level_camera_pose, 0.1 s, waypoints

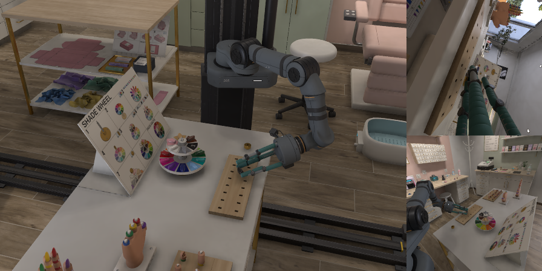R 143 931 1161, -93 27 -24, 8 -50 -86, 39. Base. Camera 985, 1 57 82, 100 -1 0
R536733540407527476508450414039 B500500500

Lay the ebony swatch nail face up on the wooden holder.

R536734540407526475510452413031
